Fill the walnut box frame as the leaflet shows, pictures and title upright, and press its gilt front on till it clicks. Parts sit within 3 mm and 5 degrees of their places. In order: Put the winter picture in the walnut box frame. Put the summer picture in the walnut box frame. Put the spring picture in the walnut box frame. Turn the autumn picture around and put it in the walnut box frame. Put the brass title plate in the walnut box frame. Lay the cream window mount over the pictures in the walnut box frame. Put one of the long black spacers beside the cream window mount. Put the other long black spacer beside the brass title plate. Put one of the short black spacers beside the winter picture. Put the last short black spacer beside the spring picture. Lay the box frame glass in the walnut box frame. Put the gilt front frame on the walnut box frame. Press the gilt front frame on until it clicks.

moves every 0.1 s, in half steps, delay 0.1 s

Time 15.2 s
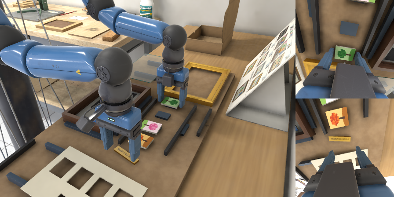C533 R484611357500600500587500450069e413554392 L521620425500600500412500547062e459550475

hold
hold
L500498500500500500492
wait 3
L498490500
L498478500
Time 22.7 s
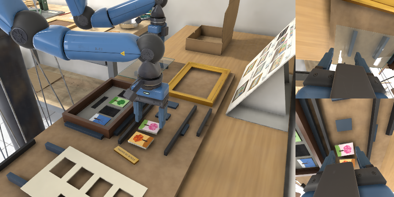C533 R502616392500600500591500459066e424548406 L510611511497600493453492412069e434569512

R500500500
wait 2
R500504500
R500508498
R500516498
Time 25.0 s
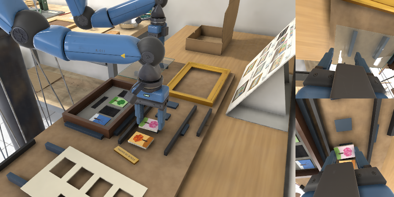C533 R502617392500600500591500459059e424548406 L510611511497600493453492412069e434569512

R491464516502500500500
R484482532
R474494559502502498500
R465498581502504498500
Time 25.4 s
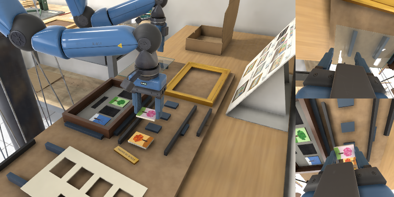C533 R500610397500600500591500459059e421551408 L510611511497600493453492412069e434569512

R457500595502504498500
R454500598502504498500
R454500598502504498500
R456500598502504498500
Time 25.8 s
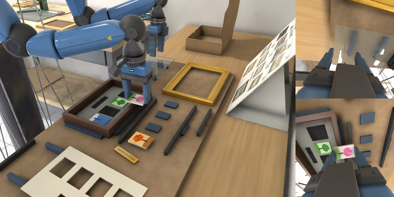C533 R491610418503600501590498456059e411559416 L510611511497600493453492412069e434569512

R459502593503504497500
R465504581503504497500
R475514555
R486526530
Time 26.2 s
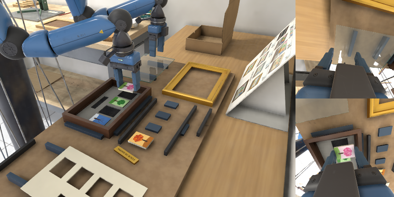C533 R482611437505600502588496453059e402563422 L510611511497600493453492412069e434569512

R494532511
R498532502
R500520498
hold
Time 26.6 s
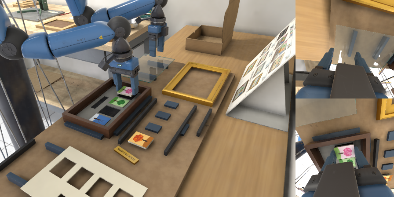C533 R481618440505600502588497453059e400564423 L510611511497600493453492412069e434569512

hold
R500498500
hold
hold
hold
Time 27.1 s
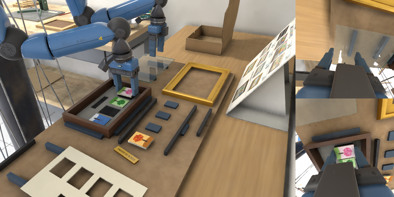C533 R481618439505600502588497453059e400564423 L510611511497600493453492412069e434569512

R502500500
R502500500498500500500
R500504500
R500508500
R500508500
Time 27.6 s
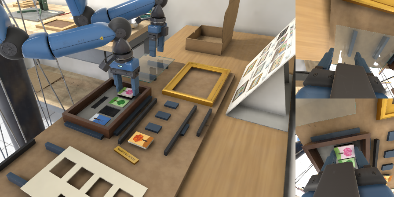C533 R482618439505600502588496453059e400564423 L510611511497600493453492412069e434569512

R500506500
R498504500
R496502499
R496500499499500504500
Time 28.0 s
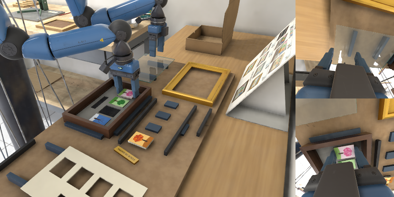C533 R482620439505600502588496453059e400564423 L510611511497600493453492412069e434569512

R498500500497500507500
R500502500495500507500
R500502500495500507510
hold
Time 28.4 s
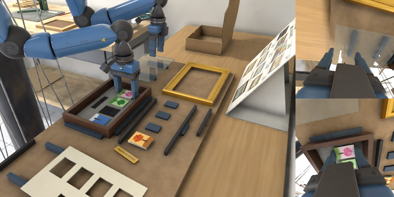C533 R481620439501600500589499453059e402563424 L510611511497600493453492412069e434569512

R500500500
hold
hold
hold
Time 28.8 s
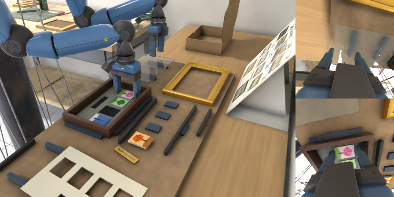C533 R481621439499600499589500453069e403562424 L510611511497600493453492412069e434569512

R500488500
R500474500
R500458498
R502452491
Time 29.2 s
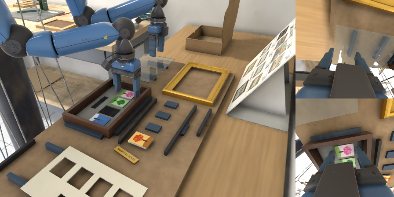C533 R481618439499600499589500453069e403562424 L510611511497600493453492412069e434569512

R509466465500502500500
R515484437
R520496414
R525500398500502500500
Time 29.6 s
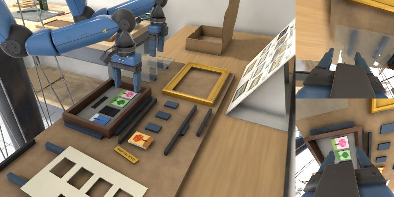C533 R483611432499600499588500453069e405562422 L510611511497600493453492412069e434569512

R524500394
R524500394500502500500
R524498394
R524498394500502498500
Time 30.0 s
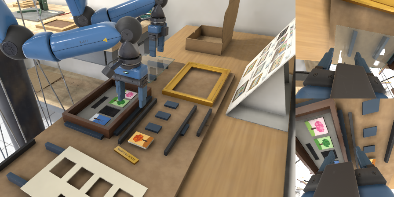C533 R488611409499600499587501452069e409560414 L510611510497600493453492412069e434569512

R524498394
R523500399500502500500
R519506418500502500500
R513512440
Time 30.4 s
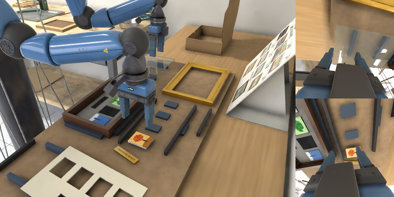C533 R493611386499600500587501450069e416554404 L510611511497600493453492412069e434569512

R508520470
R502524491
R498516500
R498506500
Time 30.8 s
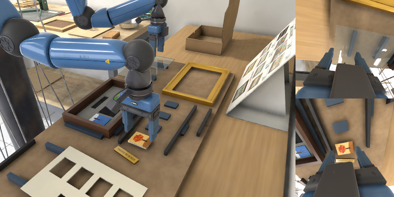C533 R495615377499600500587501450069e419551400 L510611510497600493453492412069e434569512

hold
R500500500
hold
hold
hold
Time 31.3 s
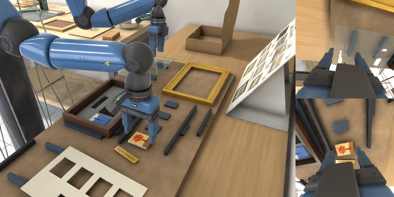C533 R495616377500600500587500450069e419552400 L510611511497600493453492412069e434569512

R500504502
R500510502
R502516500
R502522500
R500516500
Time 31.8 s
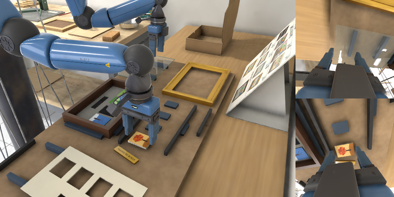C533 R495618378500600500587500450069e419551400 L510611511497600493453492412069e434569512

R500506500
hold
hold
R498500500502500500485
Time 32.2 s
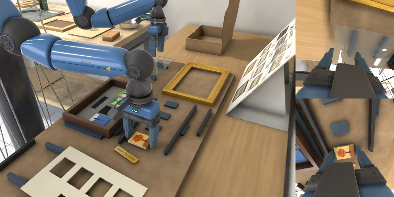C533 R495620378500600500587500450069e420551400 L510611511497600493453492412069e434569512

hold
R500500500
hold
hold
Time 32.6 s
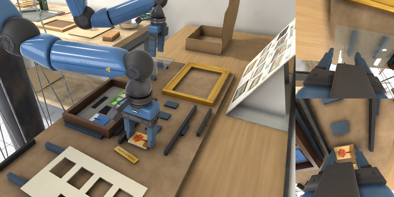C533 R495620378500600501587500450059e419551400 L510611511497600493453492412069e434569512

hold
R500498500500500498492
hold
hold
hold
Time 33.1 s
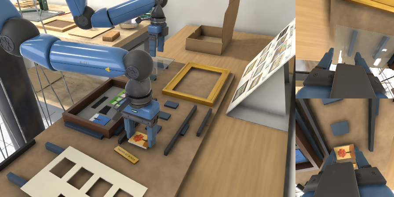C533 R495620378501600500587500450059e419551400 L510611511497600493453492412069e434569512

R500490500
R498478500
R498462500
R498452500500502502500
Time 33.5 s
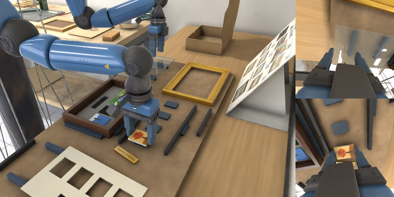C533 R495617378501600500587500450059e419552400 L510611511497600493453492412069e434569512

R495464505500512502500
R490482512500528500500
R484494522500552500500
R478498529500572500500
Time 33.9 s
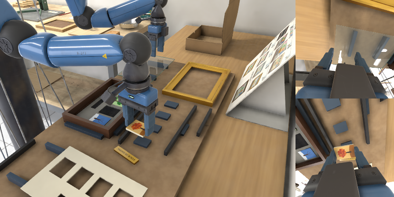C533 R494610380501600500578500437059e417553401 L510611511497600493453492412069e434569512

R473500535502582500500
R473500537502586500500
R473500537502590500500
R473500537504590499500
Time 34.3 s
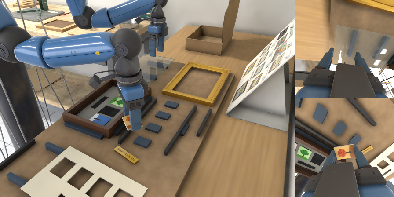C533 R488610387501600500525500403059e411558405 L510611511497600493453492412069e434569512

R473500535504588499500
R473500535502588500500
R473500537504588499500
R473500537504590499500
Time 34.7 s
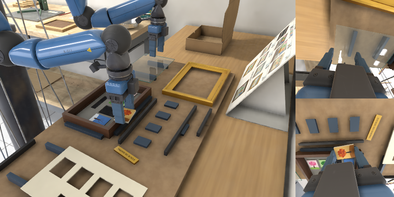C533 R482610395503600501459502409059e404562409 L510611511497600493453492412069e434569512

R471500535504590501500
R471500535504588501500
R473500535504588501500
R473500537506588501500
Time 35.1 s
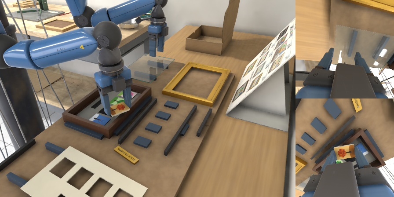C533 R476610403504600501411504455059e397565412 L510611511497600493453492412069e434569512

R473500537506590499500
R473500537504588501500
R476500532504578501500
R479504527504566501500
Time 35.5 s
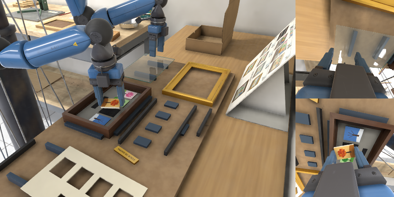C533 R471610411505600502402505520059e390568415 L510611511497600493453492412069e434569512

R487518517504544501500
R493532508502522500500
R498534502
R498528500500502500500
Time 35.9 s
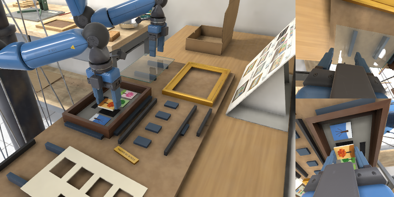C533 R468615414505600503412504546059e386569416 L510611511497600493453492412069e434569512

R500514500
R500504500
hold
hold
hold
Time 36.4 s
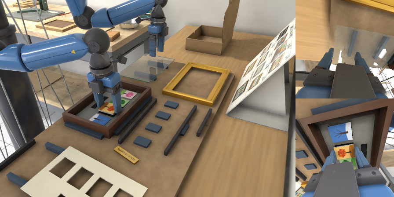C533 R468618414505600503412504547059e386569416 L510611511497600493453492412069e434569512

R500500498
R499500496500500498500
R499502496
R500506498
R500508500498500500500
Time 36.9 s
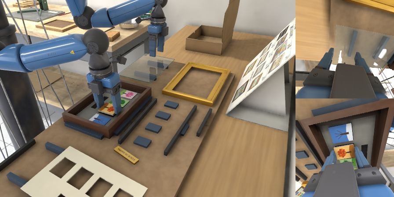C533 R468619414506600502412504547059e385569416 L510611511497600493453492412069e434569512

R500506500
R498504500
R496502499
R496504499498500502500
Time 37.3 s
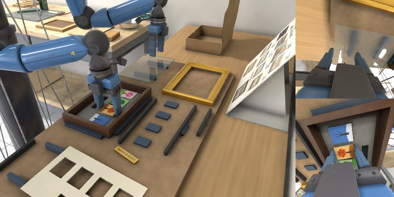C533 R468620414506600501412505547059e385569416 L510611511497600493453492412069e434569512

R496504499497500507500
R498506498497500507500
R500506500497500507510
hold
